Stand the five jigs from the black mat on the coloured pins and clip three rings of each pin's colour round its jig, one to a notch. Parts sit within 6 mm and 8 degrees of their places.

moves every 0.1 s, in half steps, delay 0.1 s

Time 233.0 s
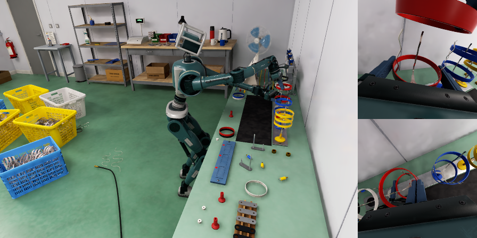C528 R674657637543587477451501413002e587621612 L684681647572509432431501427106e590668736

hold
R500504500
R500508500 L498500499
R501514498
R503518500 L497500500
R500522500
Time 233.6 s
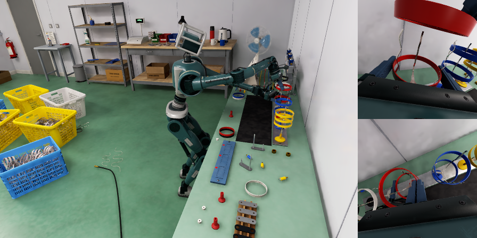C528 R674658637543587477451501413002e587621612 L684681647572509432431501427106e590669736

R500524500
R500524500
R500526500e500502497
R500526500e500502497
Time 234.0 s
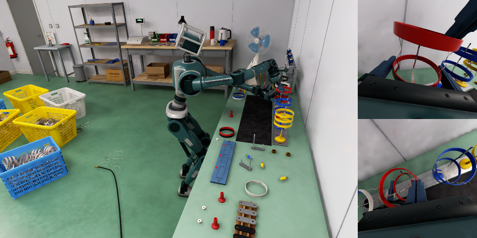C528 R674664637543587477451501413002e587624611 L684681647572509432431501427106e590669737

R501524498e500512494
R500520500e500514494 L500504500
R500516500e500508497 L500508500
L498516499
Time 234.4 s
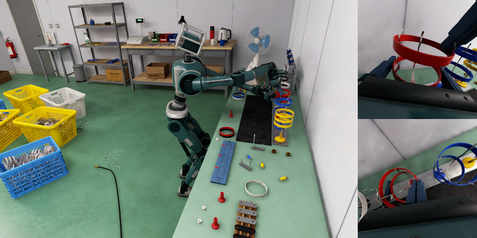C528 R674669637543587477451501413002e587626611 L684681647572509432431501427106e590669737

L500520500
R500500500 L500518500
L500512500
hold
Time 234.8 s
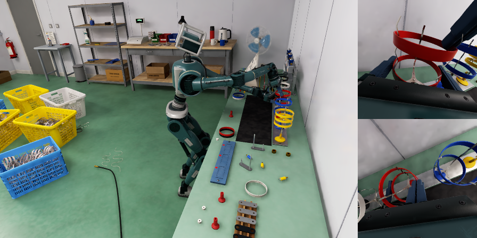C528 R674670637543587477451501413002e587626611 L684684647572509432431501427106e589671735

L500502500
hold
hold
R500500500500500500514 L500500500500500500510
hold
